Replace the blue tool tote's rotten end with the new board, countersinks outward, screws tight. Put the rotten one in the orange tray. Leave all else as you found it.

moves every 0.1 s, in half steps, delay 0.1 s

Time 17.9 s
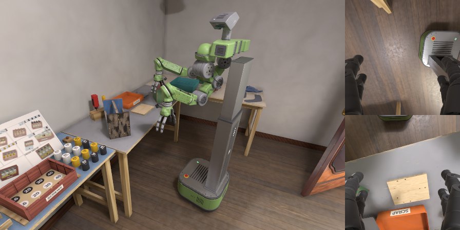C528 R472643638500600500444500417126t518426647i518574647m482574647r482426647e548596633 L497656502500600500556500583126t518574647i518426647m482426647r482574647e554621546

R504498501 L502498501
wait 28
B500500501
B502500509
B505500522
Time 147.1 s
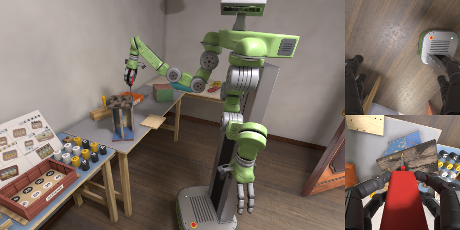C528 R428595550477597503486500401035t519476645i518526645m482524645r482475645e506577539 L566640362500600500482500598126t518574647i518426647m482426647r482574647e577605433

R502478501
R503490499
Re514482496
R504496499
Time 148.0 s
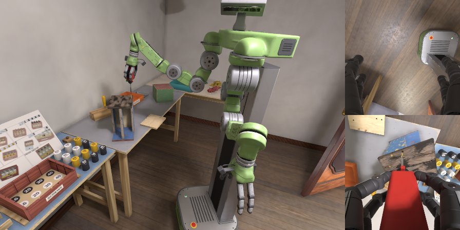C528 R429591551477597504485500401035t519476645i518526645m482524645r482475645e506573539 L566640362500600500482500598126t518574647i518426647m482426647r482574647e577605433

R547508582500520500500
R551526590500522500500e532526528
R550544587502522501500e531542528
R545560582502522501500e531550526
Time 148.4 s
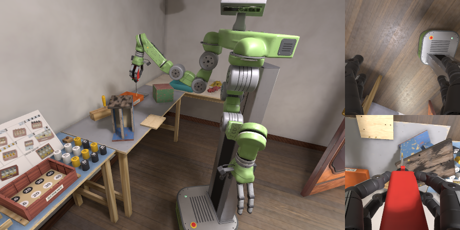C528 R437594567478597507472500404035t519476645i518526645m482524645r482475645e512577545 L566640362500600500482500598126t518574647i518426647m482426647r482574647e577605433

R541568576500520500500
R539572571501518498500
R537576568501518498500e526552516
R538578566500518500500
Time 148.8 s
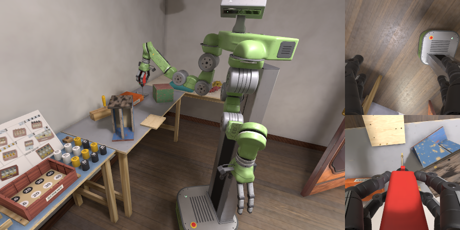C528 R445608584479597510459500409035t519476645i518526645m482524645r482475645e518588550 L566640362500600500482500598126t518574647i518426647m482426647r482574647e577605433

R539580565502518501500
R539578565502518501500
R539582565500516500500
R537580564500516500500
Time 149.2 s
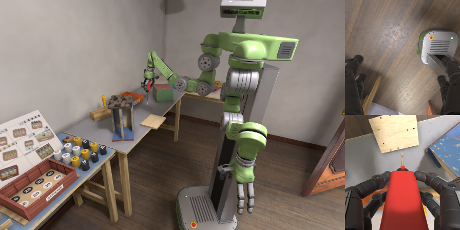C528 R453626598481597513447500415035t519476645i518526645m482524645r482475645e523600554 L566640362500600500482500598126t518574647i518426647m482426647r482574647e577606433

R537580564502516501500
R534578561502516501500
R533576556502516501500
R525572543502512501500
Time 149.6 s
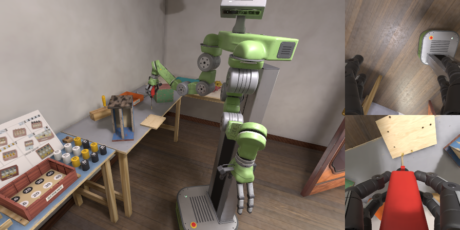C528 R460643612482597515438500422035t519476645i518526645m482524645r482475645e527609557 L566640362500600500482500598126t518574647i518426647m482426647r482574647e577606433

R515564529502506501500
R505550515
R501532504
R501514498
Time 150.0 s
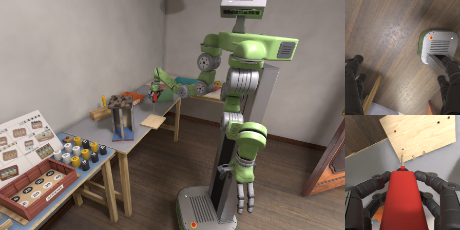C528 R463658619483597516433501426035t519476645i518526646m482524645r482475645e529614558 L566640362500600500482500598126t518574647i518426647m482426647r482574647e577606433

hold
hold
hold
hold
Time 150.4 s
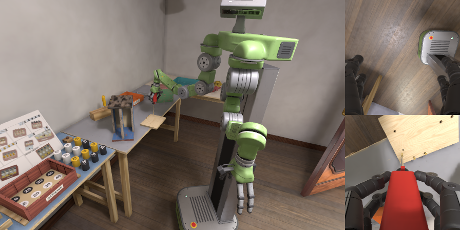C528 R463660619483597516433501426035t519476645i518526645m482524645r482475645e530615558 L566640362500600500482500598126t518574647i518426647m482426647r482574647e577606433

R503496499500502500500
hold
hold
R502502494
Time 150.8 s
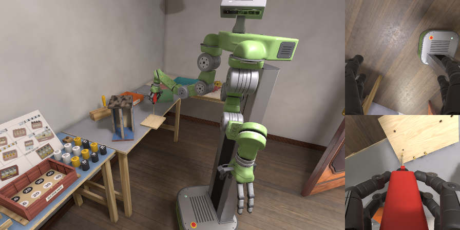C528 R463660619483597516433501426035t519476645i518526645m482524645r482475645e529615558 L566640362500600500482500598126t518574647i518426647m482426647r482574647e577606433

R503506491
R505508491
R506506494
R505512498
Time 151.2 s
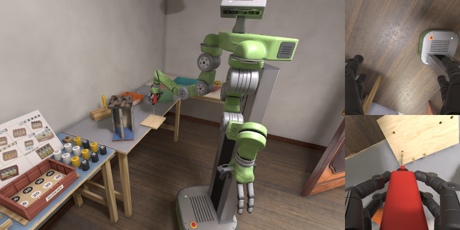C528 R463662618483597516433501426035t519476645i518526645m482524645r482475645e530616557 L566640362500600500482500598126t518574647i518426647m482426647r482574647e577606433

R503516499
R503514499
R501512498501500498500
R483506500498500487500
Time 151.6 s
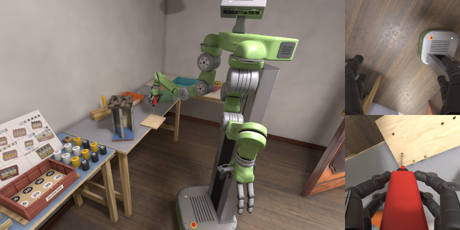C528 R463665618483597516433501426035t519476645i518526646m482524645r482475645e530617557 L566640362500600500482500598126t518574647i518426647m482426647r482574647e577606433

R465502503497500471500
R454500503498500463500
R454504503499500461500
R457506502498500463500
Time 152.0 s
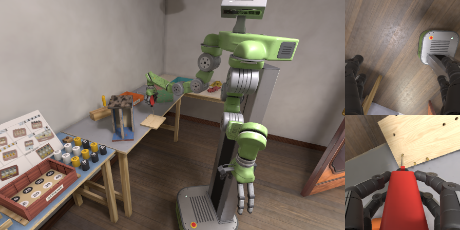C528 R456668618504599515434514426035t519476645i518526645m482524645r482475645e519610562 L566640362500600500482500598126t518574647i518426647m482426647r482574647e577606433

R462508499497500467500
R473498499499498478500
R487486500501498490500
R503474499502500505500
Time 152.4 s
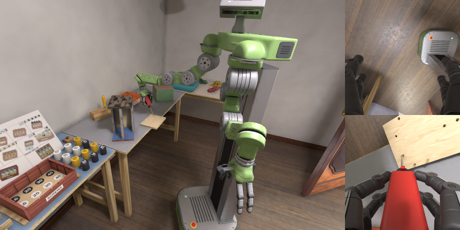C528 R450670619524596513438525426035t519476645i518526645m482524645r482475645e499595569 L566640362500600500482500598126t518574647i518426647m482426647r482574647e577606433

R511458498502500520500
R525446496503500529500
R533438497501500532500
R537436496501500532500
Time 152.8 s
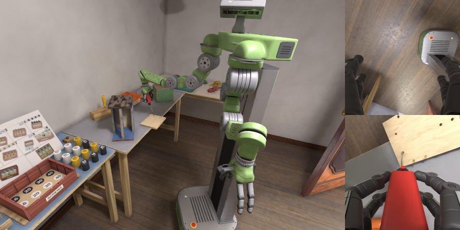C528 R452661618511598515436518426035t519476645i518526645m482524645r482475645e507600566 L566640362500600500482500598126t518574647i518426647m482426647r482574647e577606433

R535436497502500530500
R527454497502500520500
R511478498499500508500
R503494499
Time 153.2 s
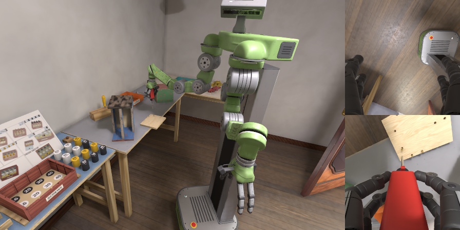C528 R458651618493599516433507426035t519476645i518526645m482524645r482475645e521606561 L567640362500600500482500598126t518574647i518426647m482426647r482574647e577606433

hold
hold
hold
hold
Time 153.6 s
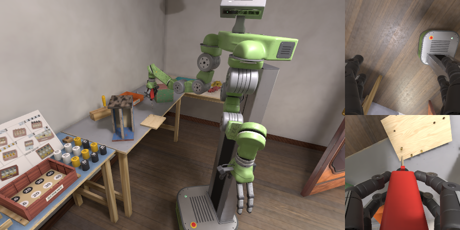C528 R457651618493599515433507426035t519476645i518526645m482524645r482475645e521606562 L566640362500600500482500598126t518574647i518426647m482426647r482574647e577606433

R498478487499498502500
R488458473501494503500
R478434454501488504500
R474422442499484504500
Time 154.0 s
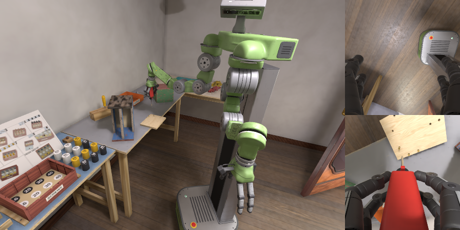C528 R456646615492598515435506424035t519476645i518526646m482524645r482475645e521605561 L566640363500600500482500598126t518574647i518426647m482426647r482574647e577606433

R471412437499484504500e487458483
R471410437499484504500
R471410437499484504500
R471414437499484504500
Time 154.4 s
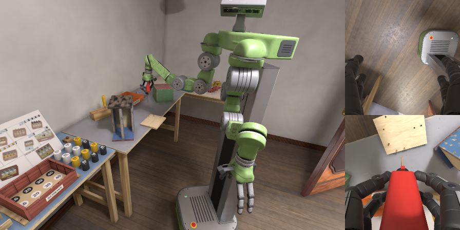C528 R449628602487598514445504417035t519476645i518526645m482524645r482475645e518598557 L566640362500600500482500598126t518574647i518426647m482426647r482574647e577605433

R469412436499484504500
R470414434497482503500
R466414433497482503500
R465420430499482504500
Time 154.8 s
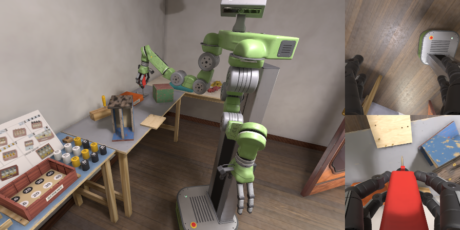C528 R442611588483598511455502411035t519476645i518526646m482524645r482475645e515588553 L566640362500600500482500598126t518574647i518426647m482426647r482574647e577605433

R462426427499480504500
R460434422499480504500
R457454423499480504500
R456476425499480502500
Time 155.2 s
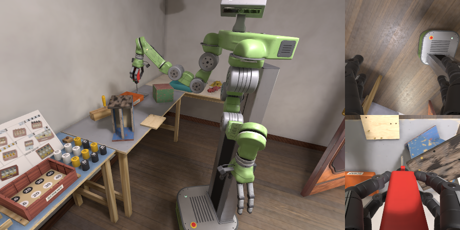C528 R434598575480598508466501406035t519476645i518526646m482524645r482475645e509578548 L566640362500600500482500598126t518574647i518426647m482426647r482574647e577605433

R464498439499484502500
R474510455499488502500
R487516476
R498514493
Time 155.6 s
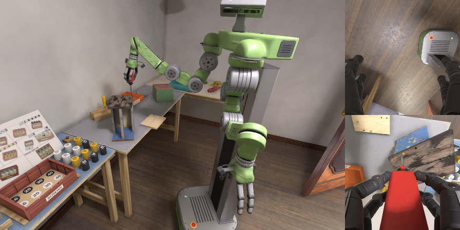C528 R426598561478597505478501402035t519476645i518526646m482524645r482475645e504576544 L566640362500600500482500598126t518574647i518426647m482426647r482574647e577605433

hold
R506500502
hold
hold
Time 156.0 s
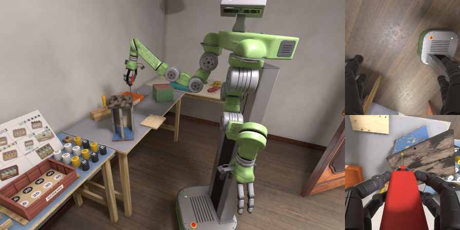C528 R426600561478597505478500402035t519476645i518526646m482524645r482475645e504578544 L566640362500600500482500598126t518574647i518426647m482426647r482574647e577605433

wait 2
R503496499
R504498499
R509500499
R510506497
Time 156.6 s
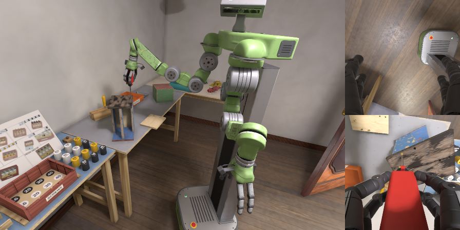C528 R425600561478597505478500402035t519476645i518526646m482524645r482475645e504579543 L566640362500600500482500598126t518574647i518426647m482426647r482574647e577605433

R507512498
R504518499
R503524499
R503532499
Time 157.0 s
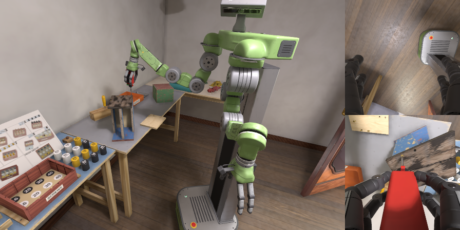C528 R426602561477597505478500402035t519476645i518527645m482524645r482475645e505581543 L566640362500600500482500598126t518574647i518426647m482426647r482574647e577605433

R500536500
R499536502
hold
hold
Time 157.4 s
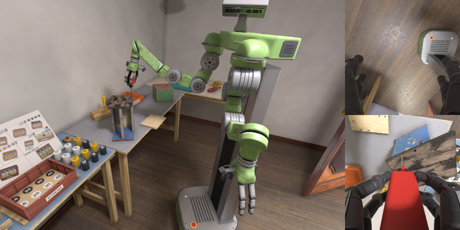C528 R427602560476597506478501403035t519476645i518527645m482524645r482475645e505582543 L567640362500600500482500598126t518574647i518426647m482426647r482574647e577605433

hold
hold
R497534503
hold
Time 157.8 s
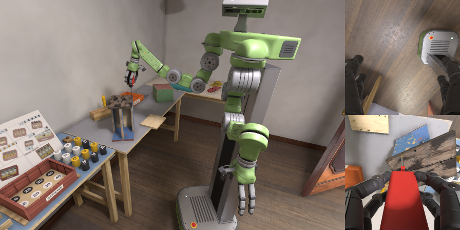C528 R427602560476597506478501403035t519476645i518527645m482524645r482475645e505582543 L567640362500600500482500598126t518574647i518426647m482426647r482574647e577606433

hold
hold
R497536503
R495536502
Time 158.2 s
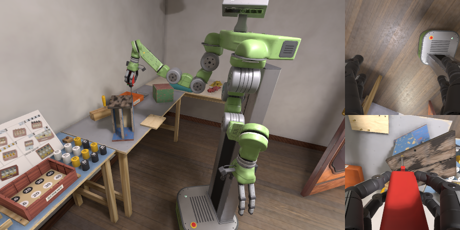C528 R427602560476597506478501403035t519476645i518527645m482524645r482475645e505582543 L567640362500600500482500598126t518574647i518426647m482426647r482574647e577606433

R495536502
R497536503
R497536503
hold
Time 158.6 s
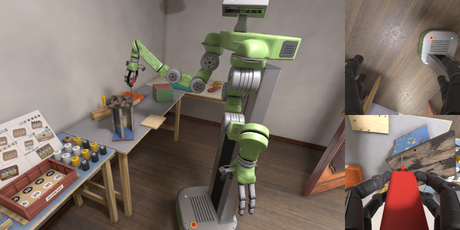C528 R427601560476597506478501403035t519476645i518527645m482524645r482475645e505582543 L567640362500600500482500598126t518574647i518426647m482426647r482574647e577605433

R497536503
hold
R495536502
hold
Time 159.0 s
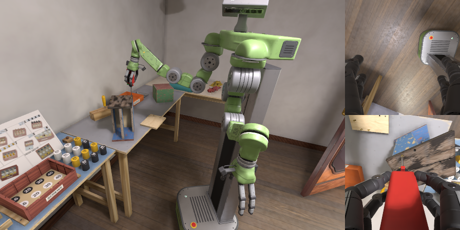C528 R427601560476597506478501402035t519476645i518527645m482524645r482475645e505582543 L567640362500600500482500598126t518574647i518426647m482426647r482574647e577605433

hold
R497538503
R497538503
R497538503
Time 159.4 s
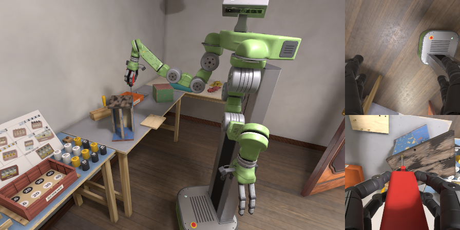C528 R427600560476597506478501402035t519476645i518527645m482524645r482475645e505581543 L567640362500600500482500598126t518574647i518426647m482426647r482574647e577605433

R495538502
hold
R497538503
hold
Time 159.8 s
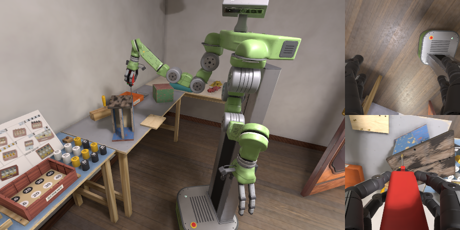C528 R427600560476597506478501402035t519476645i518527645m482524645r482475645e505581543 L567640362500600500482500598126t518574647i518426647m482426647r482574647e577605433

hold
R495540502
R495540502
R495540502
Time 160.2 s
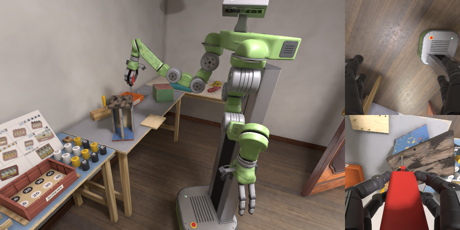C528 R427600560475597506478501402035t519476645i518527645m482524645r482475645e505581543 L567640362500600500482500598126t518574647i518426647m482426647r482574647e577605433

R497540503
hold
hold
hold
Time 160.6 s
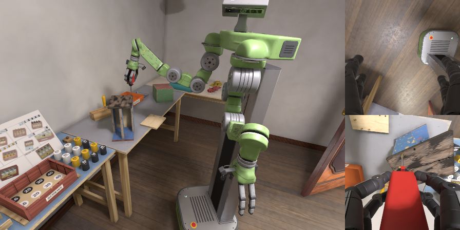C528 R427599560475597506478501402035t519476645i518527645m482524645r482475645e505580543 L567640362500600500482500598126t518574647i518426647m482426647r482574647e577605433

hold
hold
R496526505
R496514505e502488501 Le500502500
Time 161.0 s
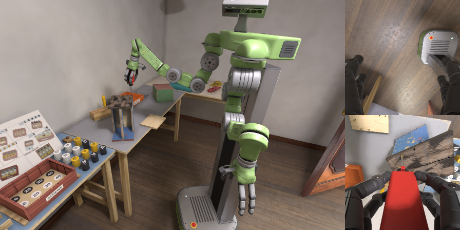C528 R427599560475597506478501402035t519476645i518527645m482524645r482475645e505581543 L567640362500600500482500598126t518574647i518426647m482426647r482574647e577605433

R496504505
R499494504
R502488501
R504484499
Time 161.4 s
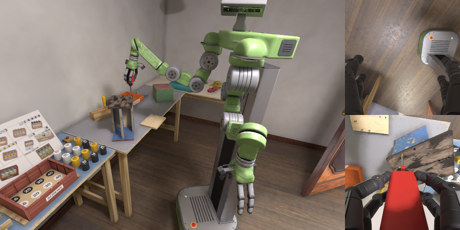C528 R426599561478597505478500402035t519476645i518527645m482524645r482475645e505577543 L566640362500600500482500598126t518574647i518426647m482426647r482574647e577606433

R507474498
R507470498
R504466499
R502466501
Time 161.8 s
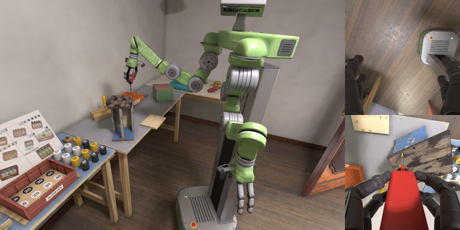C528 R426595561478597505478500402035t519476645i518527645m482524645r482475645e505574543 L566640362500600500482500598126t518574647i518426647m482426647r482574647e577605433

R500476500
hold
hold
hold
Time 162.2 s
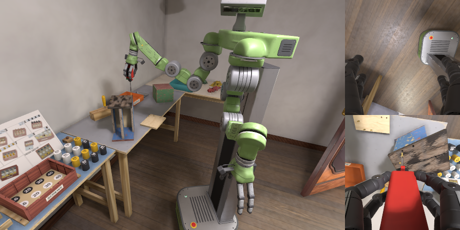C528 R426591561478597505478500402035t519476645i518527645m482524645r482475645e504570543 L566640362500600500482500598126t518574647i518426647m482426647r482574647e577605433

hold
R525498509500504500500
R544504520499506502500
R558532527499508502500
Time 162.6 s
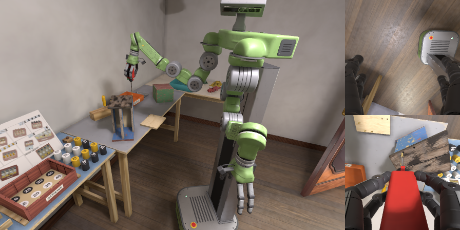C528 R429591562478597506477500403035t519476645i518527645m482524645r482475645e505571544 L566640362500600500482500598126t518574647i518426647m482426647r482574647e577605433

R562562528500510500500
R558584527501510498500e551568499
R549592524501510498500
R541598521500508500500
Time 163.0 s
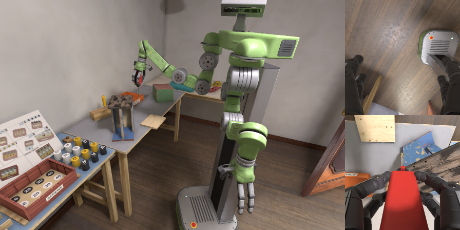C528 R440605568477597507470500405035t519476645i518527645m482524645r482475645e516582544 L567640362500600500482500598126t518574647i518426647m482426647r482574647e577605433

R540596518500508500500
R540598518501506498500e547562493
R538598518501506498500
R538596518500506500500
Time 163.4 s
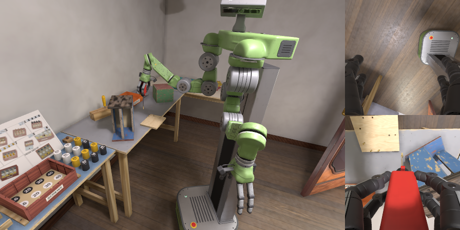C528 R448626572478597508466500406035t519476645i518527645m482524645r482475645e525598543 L566640362500600500482500598126t518574647i518426647m482426647r482574647e577606433

R538594518500508500500
R536594517500506500500
R531588515500506500500
R519578511
